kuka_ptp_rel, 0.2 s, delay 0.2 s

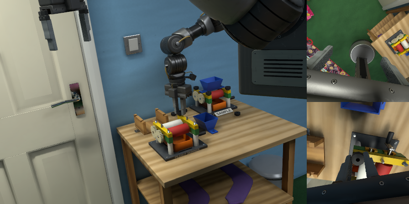R joints 77 33 -101 89 -72 -11 66, 521 -264 123, 0 0 -100, -98 19 0, 26. L joints 136 19 -129 88 -70 44 152, 555 226 518, 0 0 -100, 0 -100 0, 110. Torso joints 881. Base. Camera -55 778 611, 53 -78 -34, -84 -52 -12

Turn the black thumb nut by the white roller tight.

R: PTP_REL {A1 -0.28, A2 0.19, A3 0.42, A4 0.06, A5 -0.16, A6 -0.18, A7 23.38}
R: GRIP(20.0)
L: PTP_REL {A1 0.00, A2 -0.01, A3 0.06, A4 0.08, A5 0.00, A6 -0.04, A7 0.10}
